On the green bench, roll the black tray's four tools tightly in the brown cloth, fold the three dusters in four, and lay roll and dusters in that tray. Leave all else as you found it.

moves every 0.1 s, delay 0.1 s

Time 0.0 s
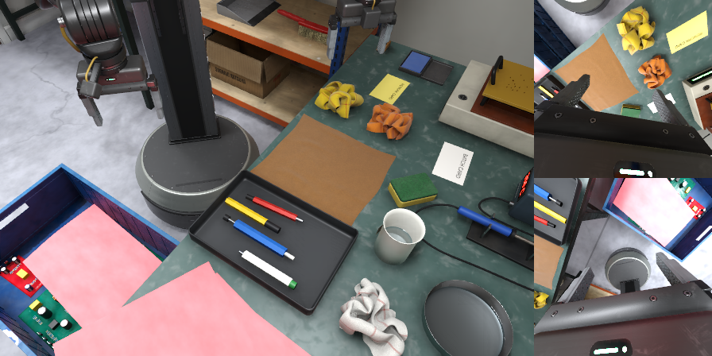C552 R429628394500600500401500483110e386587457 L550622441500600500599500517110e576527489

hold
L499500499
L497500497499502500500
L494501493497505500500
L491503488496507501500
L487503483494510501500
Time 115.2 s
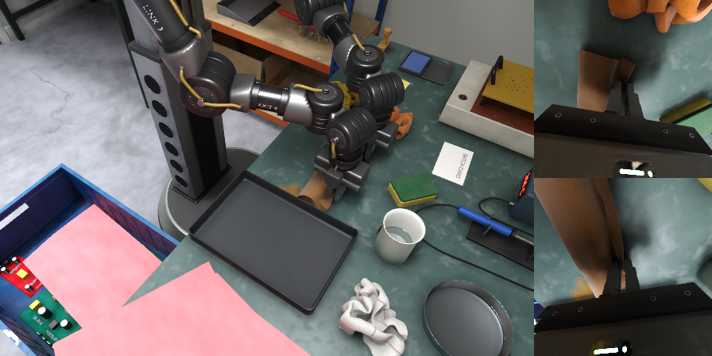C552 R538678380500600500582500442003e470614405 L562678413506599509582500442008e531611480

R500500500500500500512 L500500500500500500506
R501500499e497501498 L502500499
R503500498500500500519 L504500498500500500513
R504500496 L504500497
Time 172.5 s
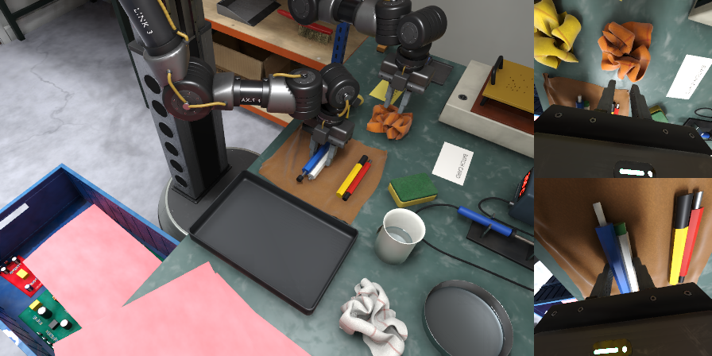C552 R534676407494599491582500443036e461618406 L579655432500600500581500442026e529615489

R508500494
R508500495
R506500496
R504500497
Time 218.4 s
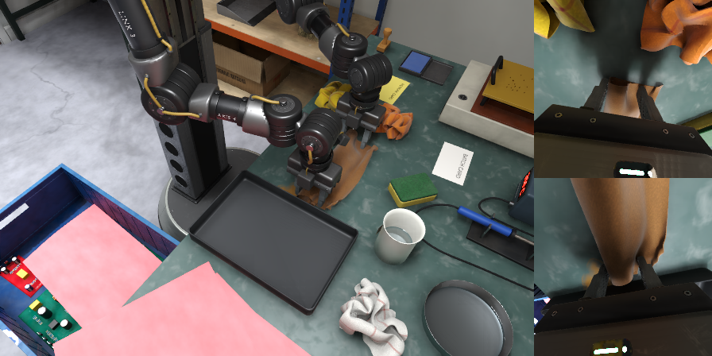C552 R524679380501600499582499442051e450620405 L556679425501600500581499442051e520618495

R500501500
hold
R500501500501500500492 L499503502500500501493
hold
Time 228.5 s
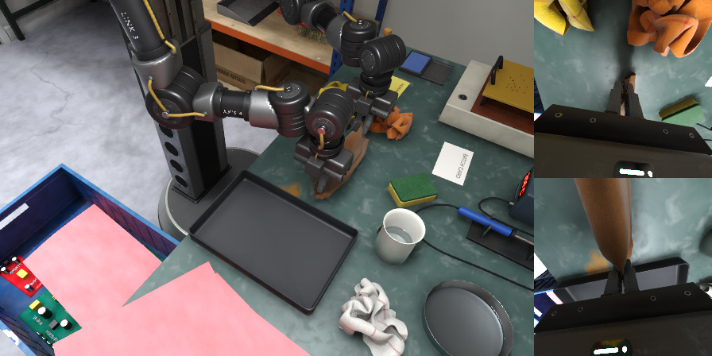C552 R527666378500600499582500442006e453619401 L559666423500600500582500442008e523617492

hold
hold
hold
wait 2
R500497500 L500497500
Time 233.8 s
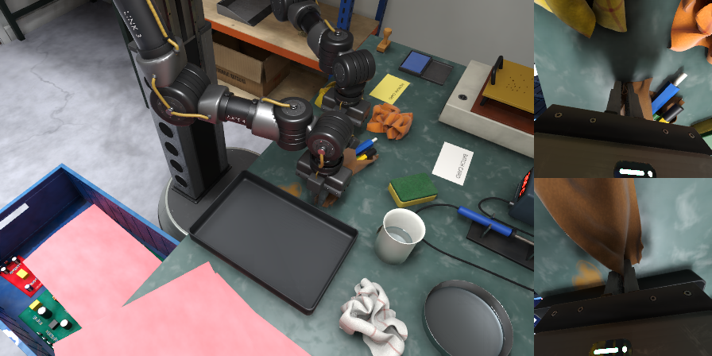C552 R529678377500600499582500442020e455619403 L547678429500600500582500442018e516620500

hold
hold
hold
R500499500 L500499500
R500494499 L500495500
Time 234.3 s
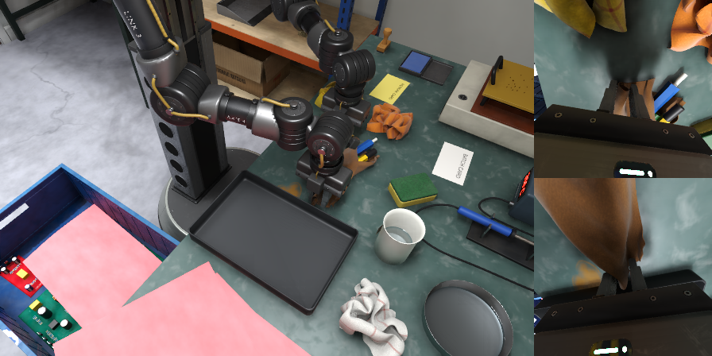C552 R529678377500600499582500442022e455619403 L547678429500600500582500442022e516620500

R500490499500500500504 L500490501500500500504
R500488499 L501488502
R500487499500500500506 L502489502500500500506
R500488499 L502489501
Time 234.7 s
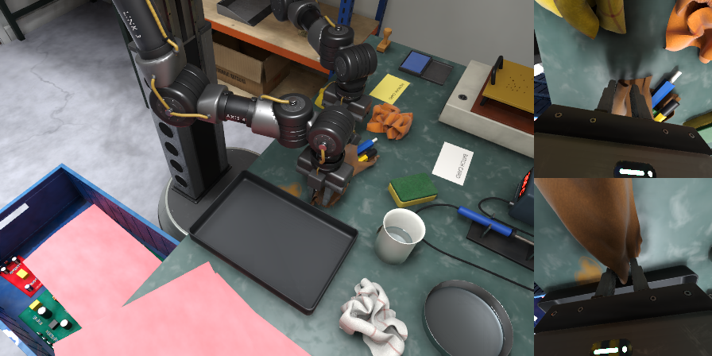C552 R529673377500600499582500442028e455619402 L548673429500600500582500442028e516620501

R500488499 L502489501
R500489498 L503489501
R502489497 L504489501
R503489496 L506489501
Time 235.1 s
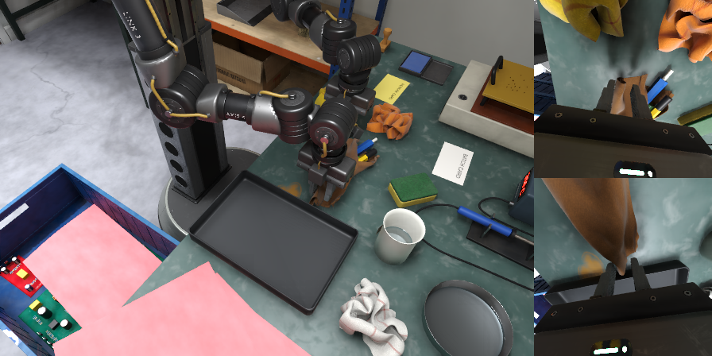C552 R529668376500600499582500442028e456619401 L549669430501600500582499442028e517620501

R504489496 L507489501
R504489495 L508489501
R506489494500500500503 L508489501500500500503
R506489494500500500503 L509489501
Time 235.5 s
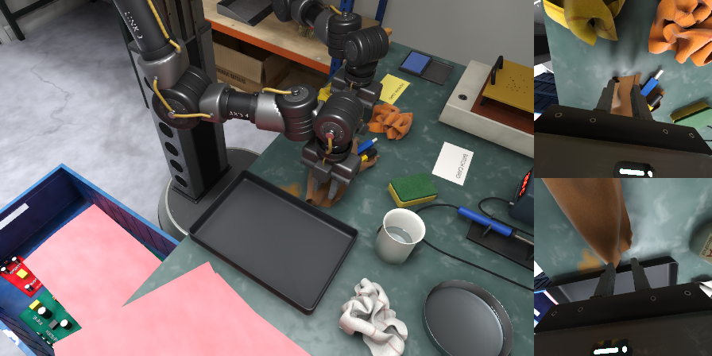C552 R531664374500600499582499442028e458618399 L552664430500600500582499442028e518620499

R506491494500500500503 L510490501
R504494496 L507494500
hold
hold
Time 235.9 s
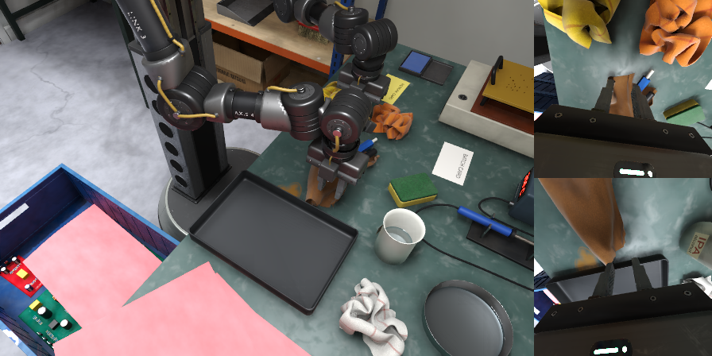C552 R533661372500600499582499442031e460617398 L555661430500600500582499442031e519619498

hold
hold
hold
R502508503500500500497 L501508497500500500497
R504515506 L501515494
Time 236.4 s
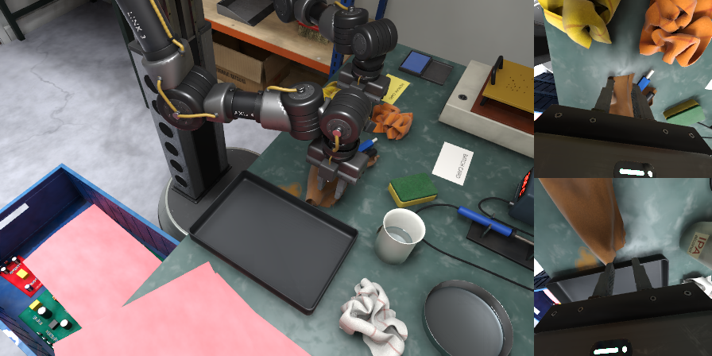C552 R532661372500600499582499442031e460617398 L555661430501600500582499442031e519619498

R505517507 L502517493
R505516506500500500497 L502516494500500500497
R504515506 L501515494
R503514504 L501514495
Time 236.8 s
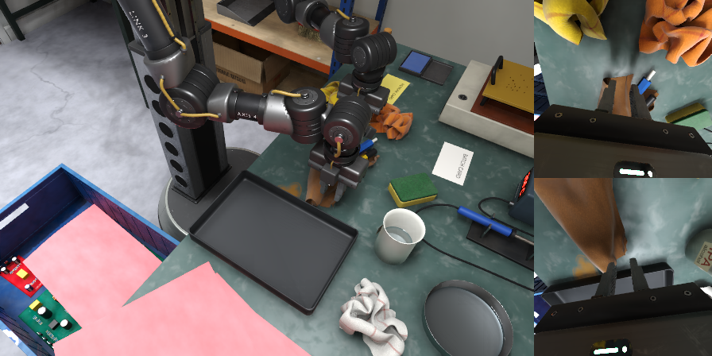C552 R534668374500600500582500442025e461617400 L556668428500600500582500442025e520619496

R502513503 L501513497
R501512502 L500512498
R501511501 L500510499
R500510501500500500497 L500510500500500500497
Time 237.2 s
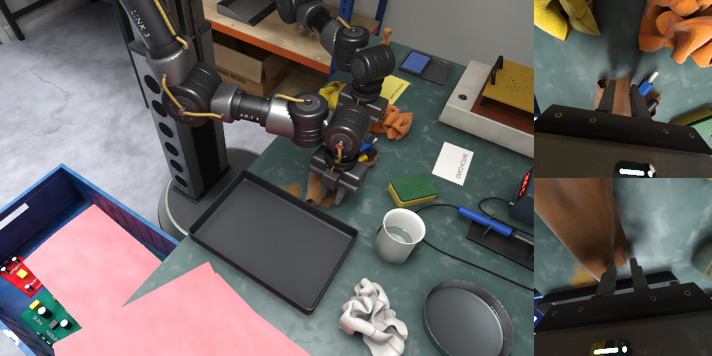C552 R535674376500600499582500442025e462617401 L556674426500600500582500442025e520618495

R500509500 L500509500
R500508500 L500508500
R500507500 L500507500
R500506500 L500507500
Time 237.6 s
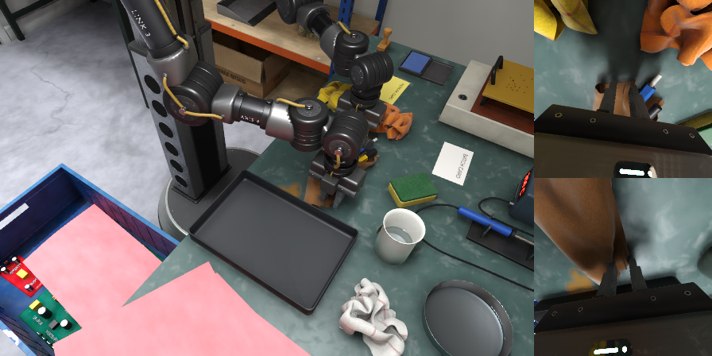C552 R536678376500600499582500442022e462617401 L556678426500600500582500442022e521618495

R500504500 L500504500
R500503500500500500497 L499502500500500500497
R499503501 L499503501
R499503501500500500496 L499503501500500500495
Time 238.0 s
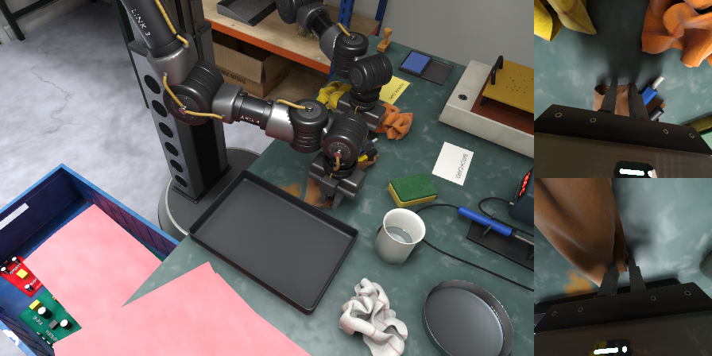C552 R535679376500600499582500442019e463617401 L556679426500600500582500442020e521618495

R498502501 L498502502
R498502501501500499496 L498503502500500500496
R498503501 L497503502
R498503501500500500497 L497503502500500500497
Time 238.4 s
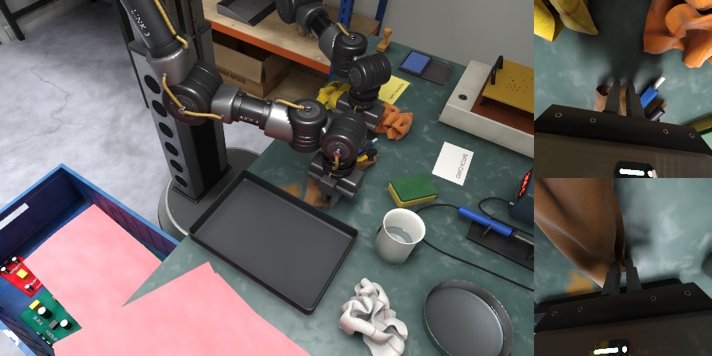C552 R535679377500600500582500442011e462617402 L556679426501600500582499442012e520618496

L497503502
R498503501500500500497 L497503502501501501497
L497503503
R497503501 L497503503501500501497
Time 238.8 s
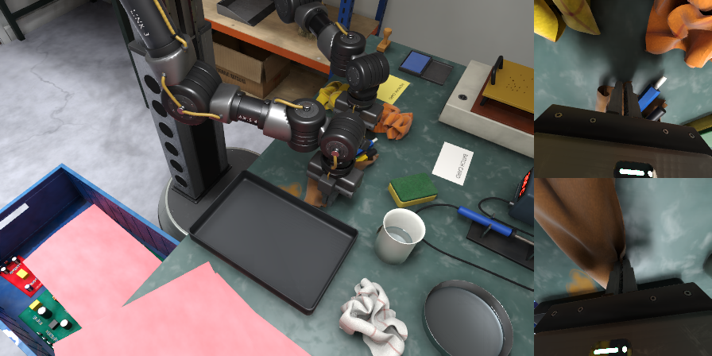C552 R534679377500600500582500442003e461617402 L555679427501600499582499442005e520619496

R496502502 L496503503
R496503502500500500497 L496504504
R497503502
hold
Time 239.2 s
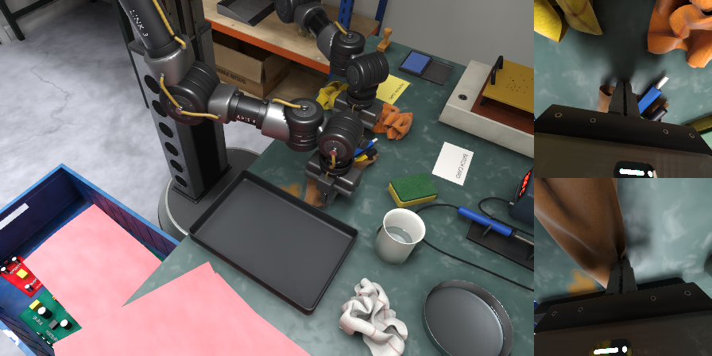C552 R534679377501600499582499443002e460618402 L554679427500600499582499442002e519619497

R498503501500500501504 L498504502501500500504
hold
hold
hold
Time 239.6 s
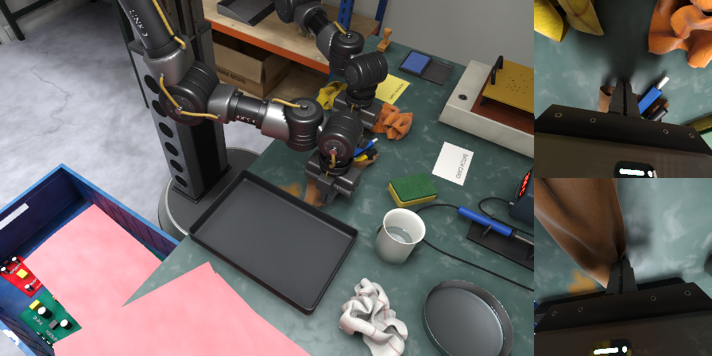C552 R534679377500600499582499443002e460618402 L554679427501600499582499442002e519619497

hold
R498501501 L498502503
R497499501 L498499503
R497496500 L499497503
R498494500 L500495502
R498493500 L500493502
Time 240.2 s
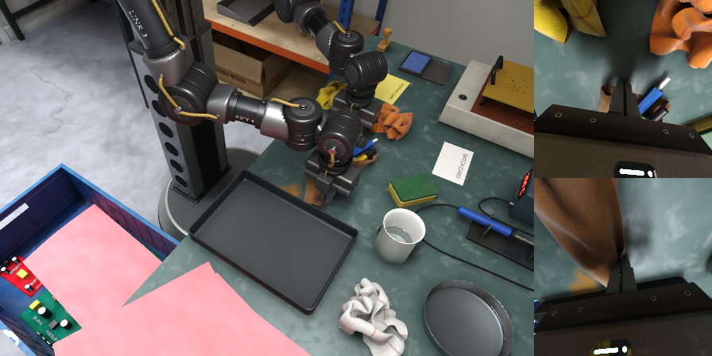C552 R533678377500600499582500443002e459618402 L554678428500600500582500442002e519619498

R498492500 L499492502
R498490500 L499491502
R497489501 L498491502
R496488501 L498490502
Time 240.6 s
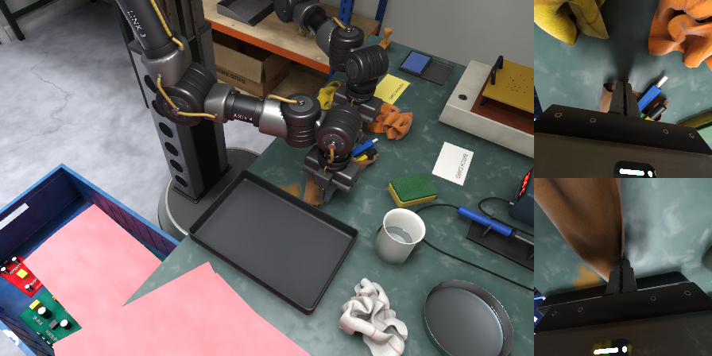C552 R532674378500600499582500443002e458618402 L554674429500600500582500442002e518619499

R495487501 L497489503
R494486502 L497487503
R493486503e494501496 L497488503
R496491502e497500496 L498493502
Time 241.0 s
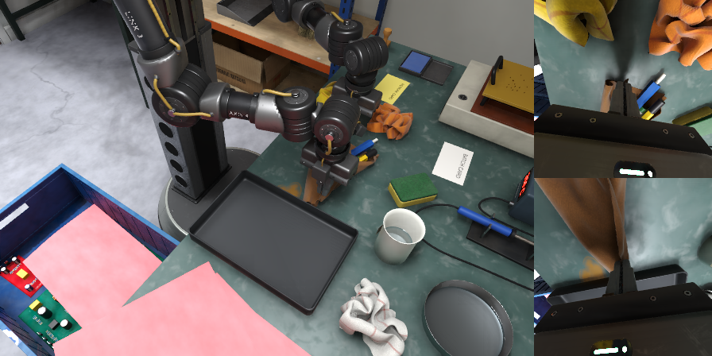C552 R530668378500600499582500442002e455619401 L552669430501600500582499442002e517620500

Re500500499 L499498501
R500500500
L500500500
hold
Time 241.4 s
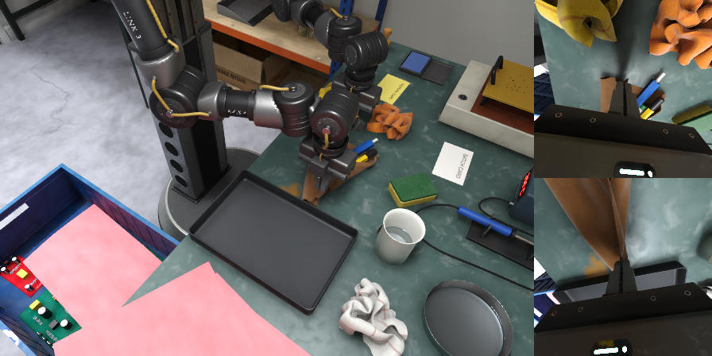C552 R529667379500600499582500443002e455619401 L552668430500600500582500442002e517620500

hold
R495493502500500499500 L497493502
R489486505499500498500 L495487503499500499500e501501508
R486485507499500498500 L493486505498500498500
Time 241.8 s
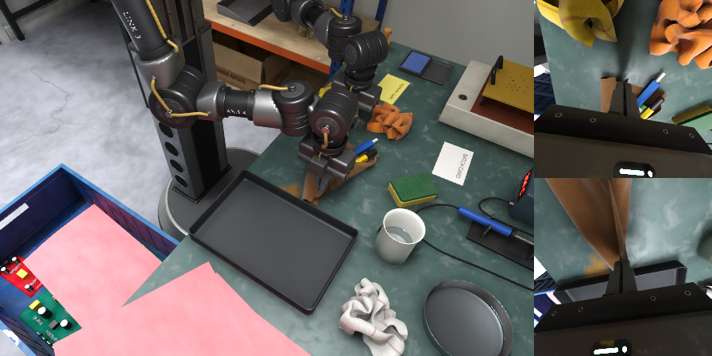C552 R528665379501600499582499442002e452619401 L551666431501600500582499442002e517620501

R486487508499500498500 L491489506499500498500
R486491508499500499500 L491492506499500498500
R486494508499500498500e482502496 L491495506499500498500
R484499508499500498500e479502497 L490498507499500498500
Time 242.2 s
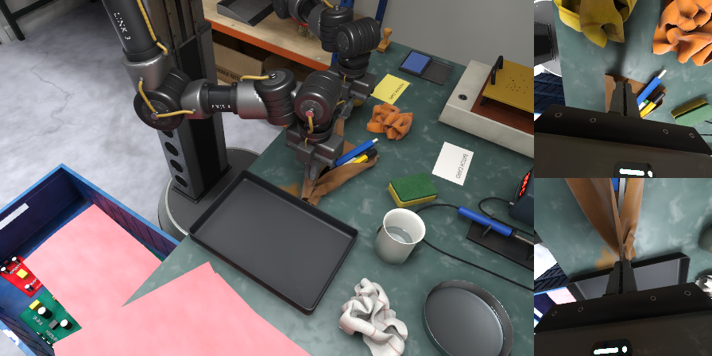C552 R522660382504600497582496443002e447620401 L548662433504600498582496442002e517620505

R483501509499500498500e478501500 L488500508499500498500
R482503511499500498500e477501501 L487502509498500498500
R482505511499500498500e476501501 L487503509
R483506511498500499500e477500501 L487504509499500499500
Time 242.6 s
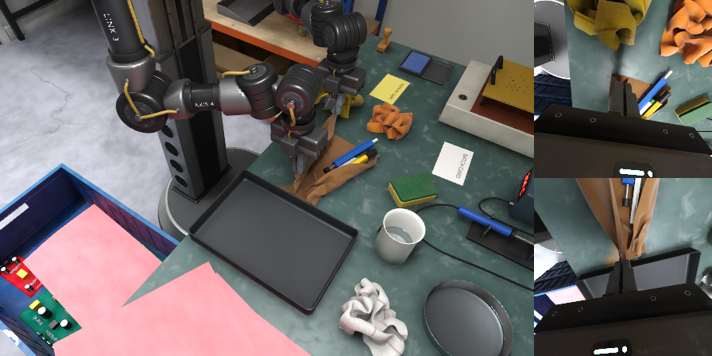C552 R514660387507600495582492443002e434621400 L543662437507600495581492443002e516621513

R484507510498500498500e477499500 L487504508499500498500
R484509510499500498500e477499499 L487507508498501498500
R484511510499500498500 L487509508498500498500
R484513510498500497500 L488511508498500498500
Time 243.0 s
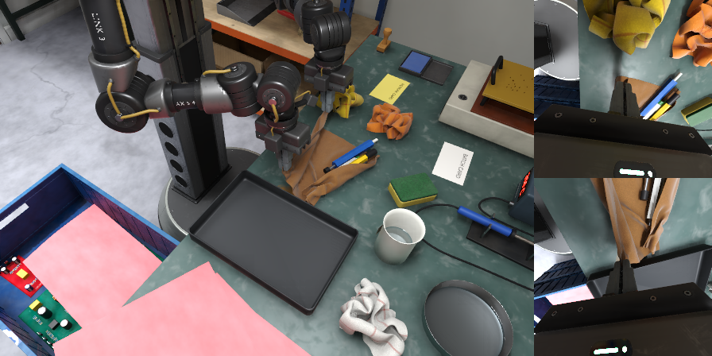C552 R508663391509599493581489443002e427621400 L538664440509599493581489442002e516621519

R485515509498500497500 L489514507498500497500
R488515508499500497500 L490515507498500497500
R490515507499500498500 L492514506498500498500
R492513506499500498500 L493512505499500499500
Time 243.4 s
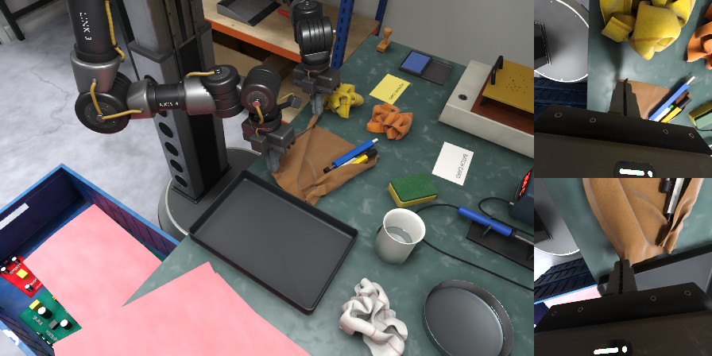C552 R501670395513599491581484443002e416619398 L533670444514599491580483443002e522620527

R493511505499500498500 L494511504499500499500
R493510504499500498500 L495510503
R494510503 L495510503499500499500
R496509502499500499500 L497509502499500498500
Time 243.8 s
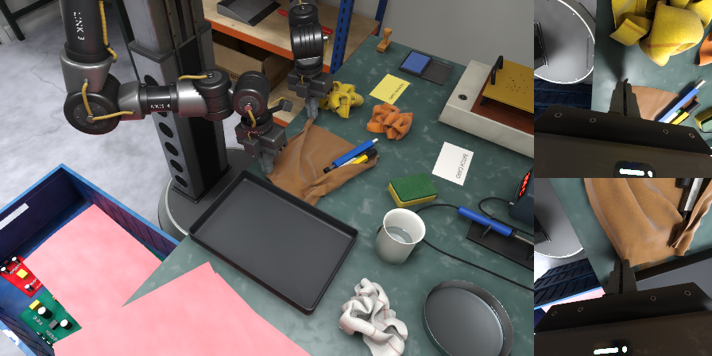C552 R498675397516598489580480443002e413618395 L530675445515598489580481443002e525619529

R498508502 L499508502
hold
hold
R500500500
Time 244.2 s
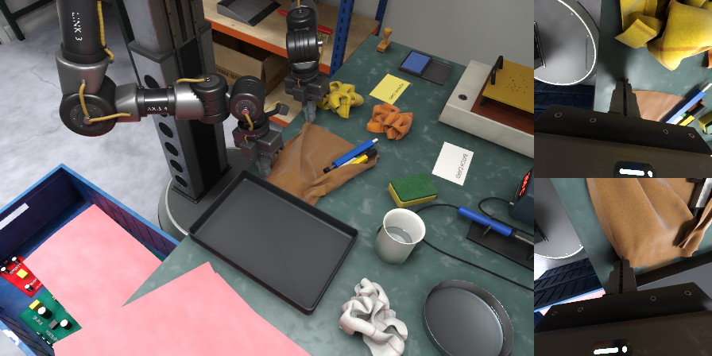C552 R498677398516598488580480443002e412618395 L529677446517598488580480443002e527619530

hold
hold
hold
R497502502501500501500 L500502500501500501500
R495503504502500502510 L500504500502500503510
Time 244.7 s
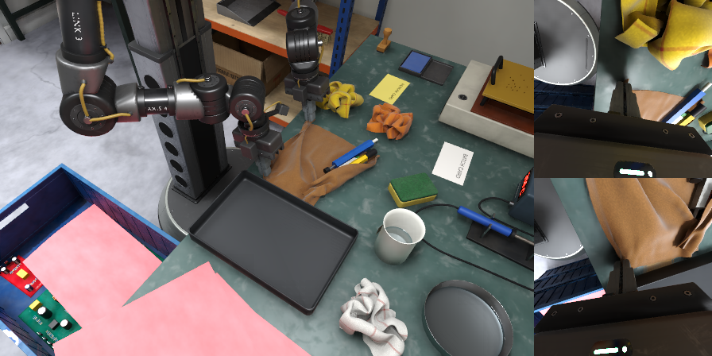C552 R498678398516598488580480443002e412618396 L529677446517598488580480443002e526619530

R494503505501500502506 L499503501501500502506
R495501503500500501511 L498500502500500500512
R496500502 L498500502
R497500503 L497500502500500500509
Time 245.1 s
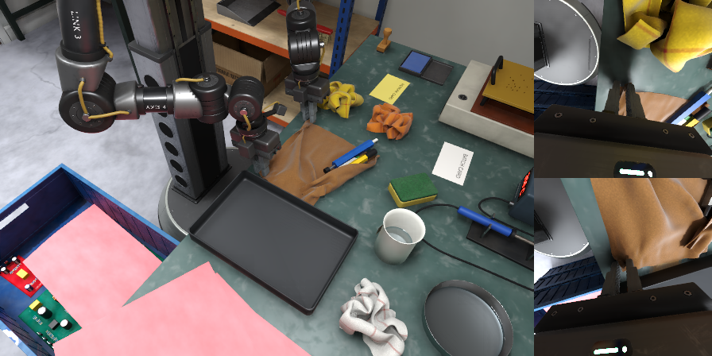C552 R495678400514598490580482443013e411618397 L529678446514598490580482443011e523620530

R495499503 L496499503
R494498504500500500505 L495498504
R495497503 L495498504
R497496503 L496496503500500500504
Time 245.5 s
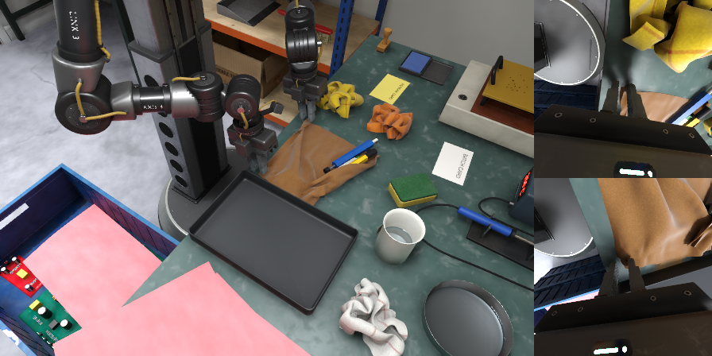C552 R493678401514598490580482443018e410617395 L527678448514598490580482443016e524619531

R498494502 L498494501501500501500
R499491500501500501504 L499491500
R500488499 L500489499501500501500
R501486500501500502500 L501487499501500501504
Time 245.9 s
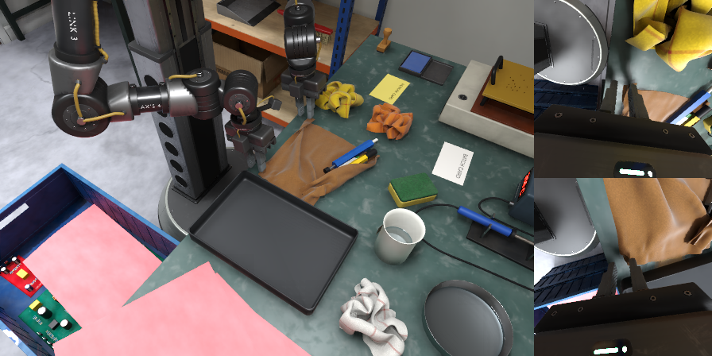C552 R493675401514599490580483443022e409617394 L526675448514599491580483443020e523619531

R502486499 L502486499501500502500
R503488498501500501503 L503487499
R504490497502501502500 L504488497501501502500
R506492497502504503500 L508489495502503502500
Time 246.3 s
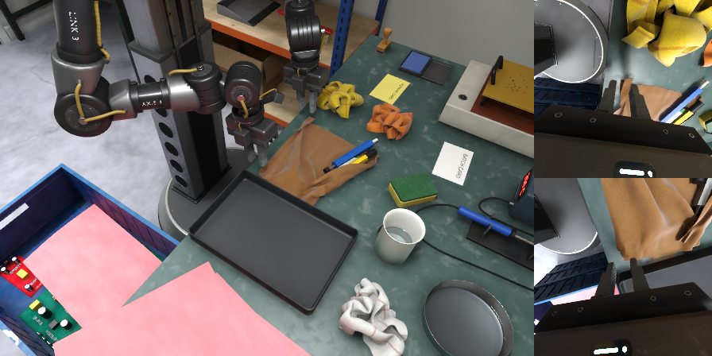C552 R493670401512599491581485443025e410617394 L527670448511599492581486443024e519620530

R508494495502505503500 L512489493503504503500
R511494493503505503500 L516489490503504503504
R514494492503505503500 L519490488502504503500
R515495491502504503503 L522491487502503502505
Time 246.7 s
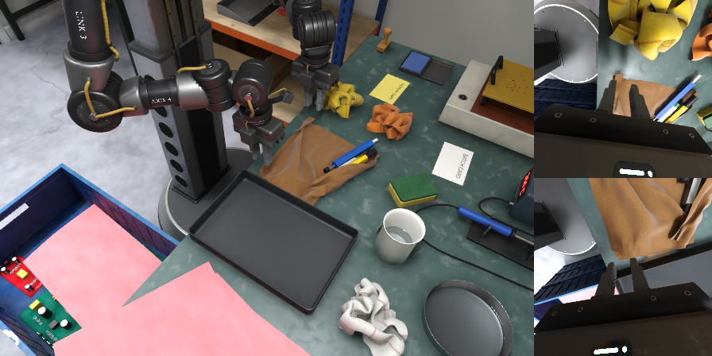C552 R497667399507600495577491437025e416619399 L532665445507600495578491438024e513621523

R515496490502504503500 L523492486503503502500
R516496490502505503505 L523492485503504502500
R515497491502505503500 L521494486502504503500
R514498492502505503500 L520496487502504503500
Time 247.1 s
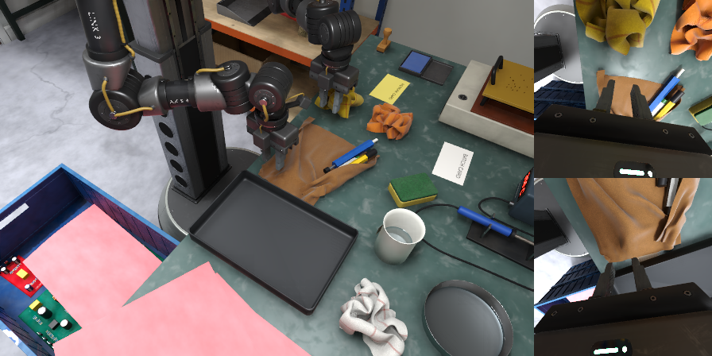C552 R503665395503600498573497432030e426621402 L541661439503600498575497434029e513621511

R513499493501505502500 L518499488502503501500
R512500493500505500500 L517500489501503500500
R512500493500505500500 L516500489500503500500
R511501493500506500500 L516501489499503500500
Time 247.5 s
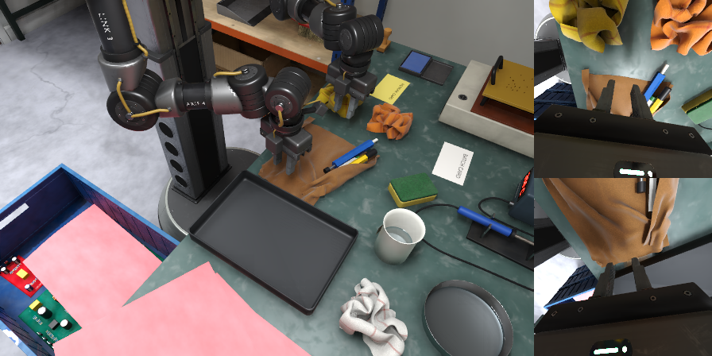C552 R509664391500600500567500426030e435621402 L550661433500600501571501429029e517620500

R511501493500506500500 L515502489499503499500
R511502494500505500500 L515502489500503499500
R511502494500505500500 L515503489500504500500
R511503494499506500500 L515505490500503500500
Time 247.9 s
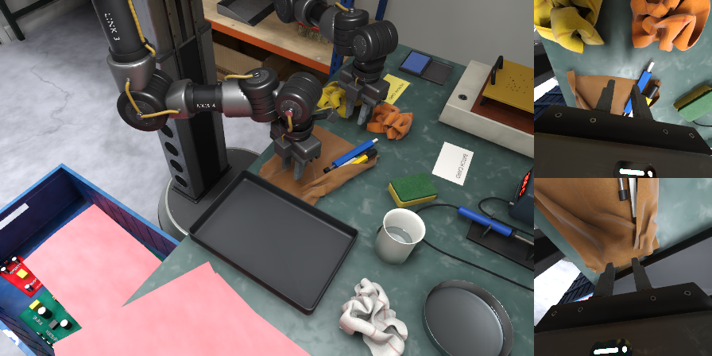C552 R514665388500600500561500421030e440621401 L556661428500600500567500426029e520618495

R510504494499506500500 L514506490500503500500
R509504495500505499500 L512506490500503500500
R506502496 L507504494
R502501499500501500500 L503501498
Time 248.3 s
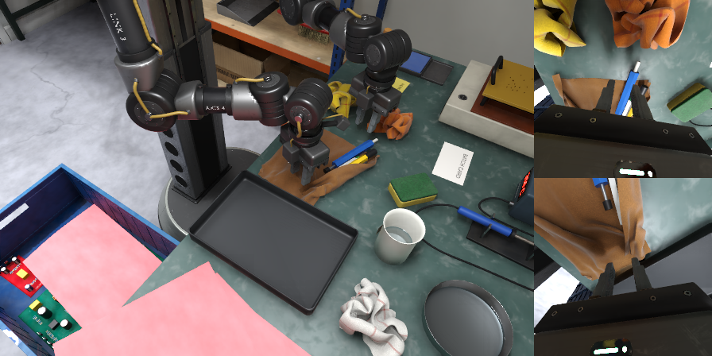C552 R518667386500600500555500416030e444621401 L562664423500600500564501423029e523616490

hold
hold
hold
hold
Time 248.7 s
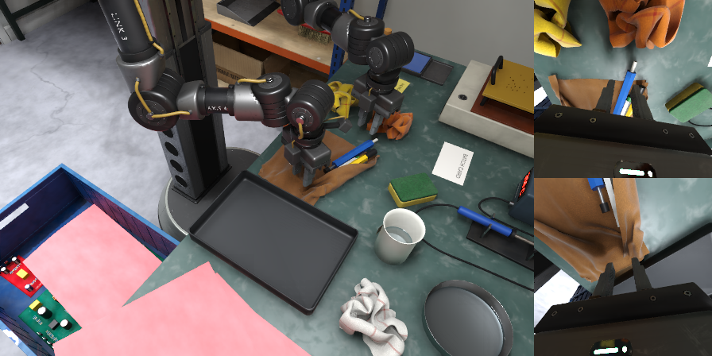C552 R519667386500600500554500416030e444621401 L562664423500600500564500423029e524616490

R502505499500503500500
R504510499500506500500
R505512499500508500500
R505512499500508500500
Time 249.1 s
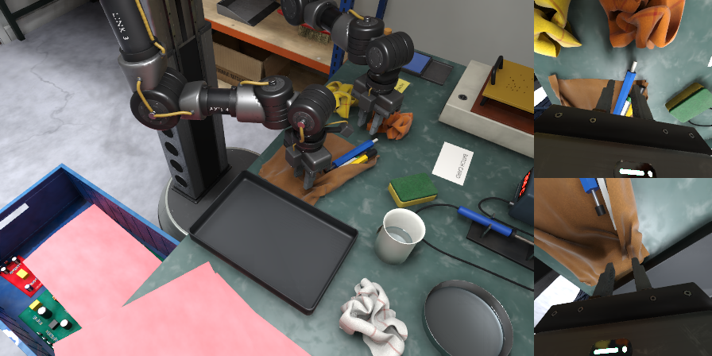C552 R520670385500600500549500413030e445621402 L562664423500600500564500423029e524616490

R504511499500508500500
R503509500500507500500
R501508500500505500500
R501508500
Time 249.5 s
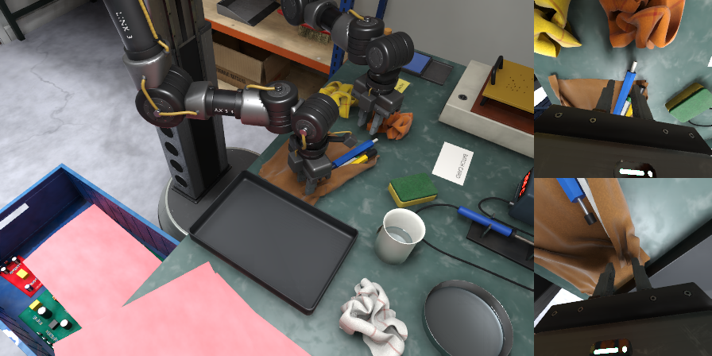C552 R521675385500600500539500408030e447620404 L562664423500600500564500423029e524616490

R500508500
R500507500
R500506499500501499500
R500505500
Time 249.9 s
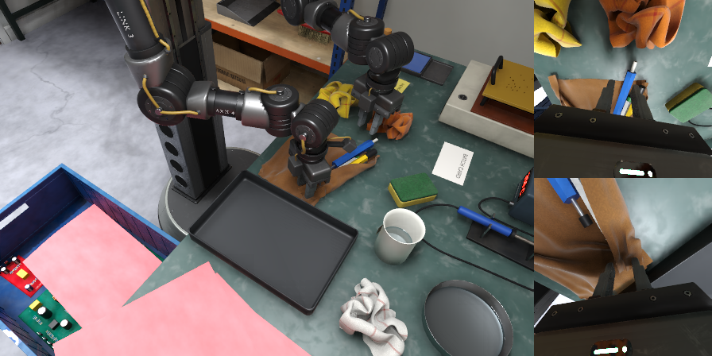C552 R521678385500600500538500407030e448620405 L562664423500600500564500423029e524616490

hold
hold
R500501500500500501493
hold
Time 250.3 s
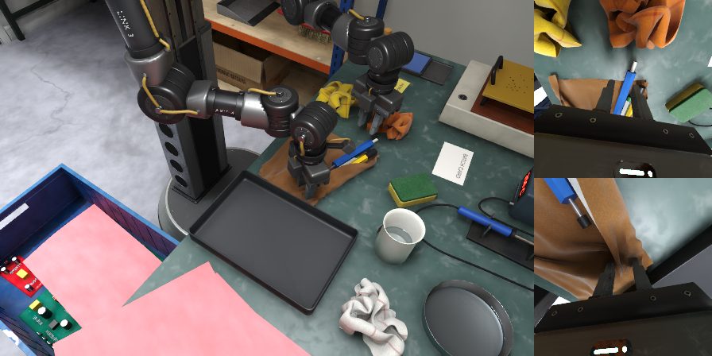C552 R521679385500600500537500407030e448620406 L562664423500600500564500423029e524616490

R500500499
hold
hold
hold
hold
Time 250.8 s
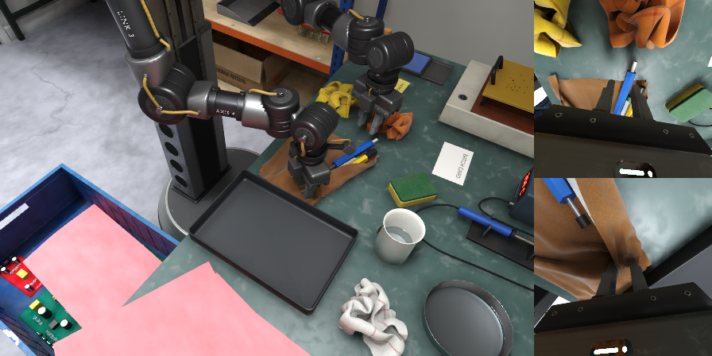C552 R521679385500600500537500407023e448620406 L562664423500600500564500423029e524616490

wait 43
R500500500500500500494
hold
R500500500500500500494
hold
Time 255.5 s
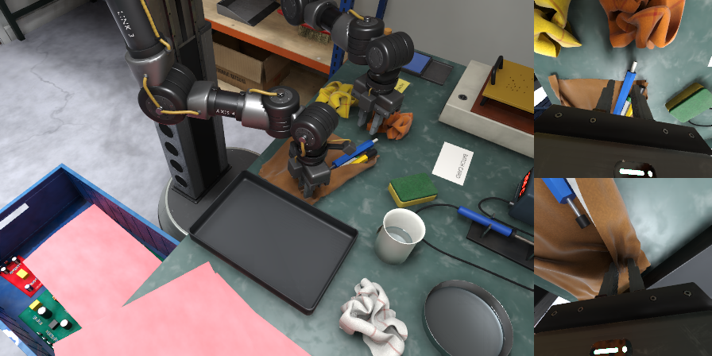C552 R521679385500600500537500407017e448620406 L562664423500600500564500423029e524616490

R500500500500500500494
hold
hold
R501500500
R501500499500500500496
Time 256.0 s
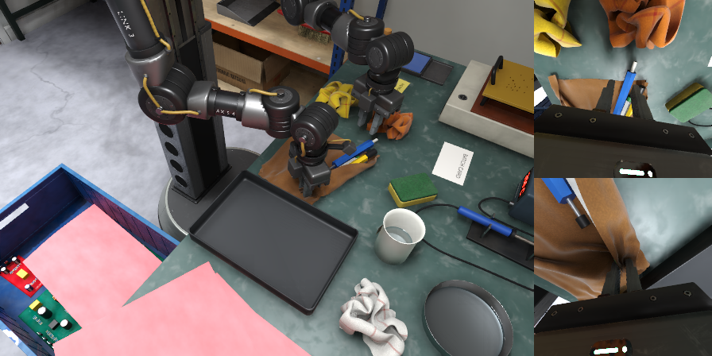C552 R521679385500600500537500407011e448620406 L562664423500600500564500423029e524616490

hold
hold
hold
R500500500500500499497
hold
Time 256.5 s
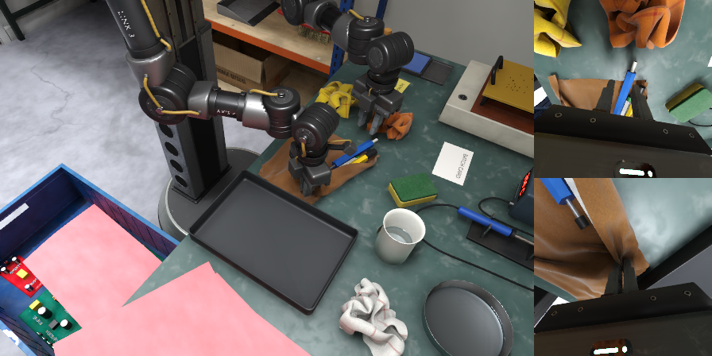C552 R522679384500600500537500407003e448620406 L562664423500600500564500423029e524616490

hold
hold
hold
R500500500500500501504
hold
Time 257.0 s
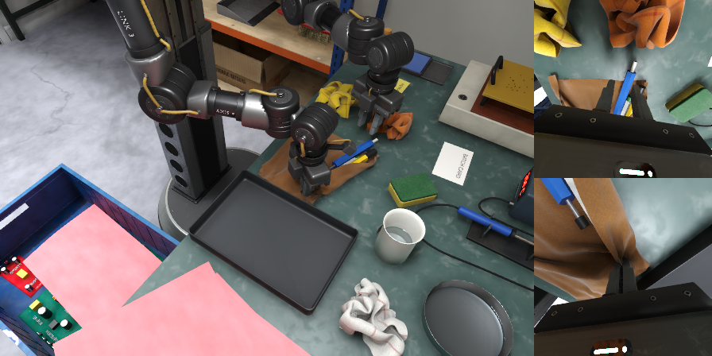C552 R522679384500600500537500407003e448620406 L562664423500600500564500423029e524616490

hold
R500500500
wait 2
R500498500
R500496500
R501495499500499500500
